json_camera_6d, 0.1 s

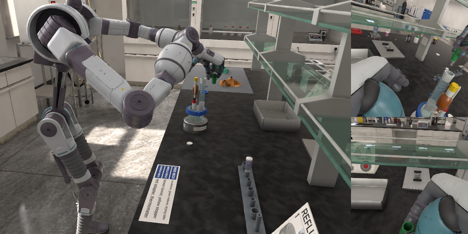R 199 -212 1435, 14 65 75, 94 16 -31, 6, tips 22 38 153, 25 72 155, 9 56 78. L 132 -263 1744, -34 86 -39, -90 -18 39, 119, tips 21 14 152, 30 -130 154, 6 -130 154. Base. Camera 1512, 3 -92 -39
{"right": {"position": [0.199, -0.212, 1.435], "rotation": [0.324, -0.746, 0.581, 0.936, 0.162, -0.314], "gripper": 0.006, "thumb": [0.022, 0.038, 0.153], "index": [0.025, 0.072, 0.155], "middle": [0.009, 0.056, 0.078]}, "left": {"position": [0.132, -0.263, 1.744], "rotation": [-0.265, -0.480, -0.836, -0.902, -0.182, 0.391], "gripper": 0.119, "thumb": [0.021, 0.014, 0.152], "index": [0.030, -0.130, 0.154], "middle": [0.006, -0.130, 0.154]}, "base": [0.000, 0.000, 0.000]}

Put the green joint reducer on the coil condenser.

{"right": {"position": [0.178, -0.257, 1.478], "rotation": [0.324, -0.745, 0.582, 0.936, 0.165, -0.310], "gripper": 0.000, "thumb": [0.024, 0.048, 0.151], "index": [0.026, 0.062, 0.152], "middle": [0.009, 0.056, 0.078]}, "left": {"position": [0.133, -0.264, 1.744], "rotation": [-0.266, -0.480, -0.836, -0.903, -0.181, 0.391], "gripper": 0.119, "thumb": [0.021, 0.014, 0.152], "index": [0.030, -0.130, 0.154], "middle": [0.006, -0.130, 0.154]}, "base": [0.000, 0.000, 0.000]}
